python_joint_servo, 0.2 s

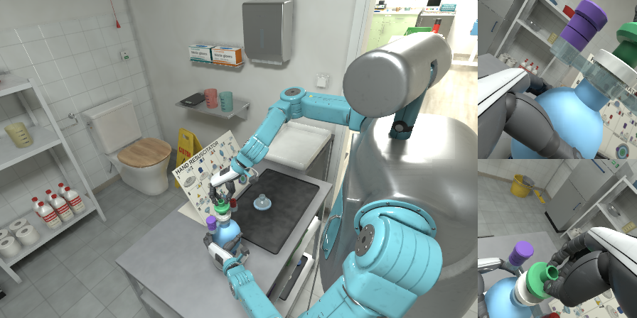R joints 90 26 -99 109 46 -65 79, 480 -17 310, 3 7 -100, 95 30 5, 3, tips 15 37 122, 24 65 126, 6 44 122. L joints 22 20 -54 73 24 12 89, 484 -4 155, 18 -97 -17, -98 -18 0, 96, tips 16 12 123, 21 -98 125, 4 -102 125. Torso joints 422. Base. Camera 147 556 936, 34 -75 -57, -93 -37 -7
right.servo_j([1.573, 0.450, -1.729, 1.894, 0.799, -1.136, 1.371])
right.gripper.move(0.003)
right.move_thumb(0.015, 0.037, 0.122)
right.move_index(0.024, 0.065, 0.126)
right.move_middle(0.006, 0.044, 0.122)
left.servo_j([0.378, 0.357, -0.943, 1.266, 0.419, 0.210, 1.547])
left.gripper.move(0.096)
left.move_thumb(0.016, 0.012, 0.123)
left.move_index(0.021, -0.098, 0.125)
left.move_middle(0.004, -0.102, 0.125)
torso.move(0.422)
base.move(0.000, 0.000, 0.000)

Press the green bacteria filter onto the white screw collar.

right.servo_j([1.570, 0.451, -1.725, 1.899, 0.789, -1.140, 1.373])
right.gripper.move(0.000)
right.move_thumb(0.018, 0.055, 0.115)
right.move_index(0.022, 0.052, 0.122)
right.move_middle(0.005, 0.041, 0.120)
left.servo_j([0.375, 0.360, -0.940, 1.273, 0.418, 0.207, 1.544])
left.gripper.move(0.083)
left.move_thumb(0.016, -0.020, 0.128)
left.move_index(0.020, -0.071, 0.126)
left.move_middle(0.005, -0.085, 0.125)
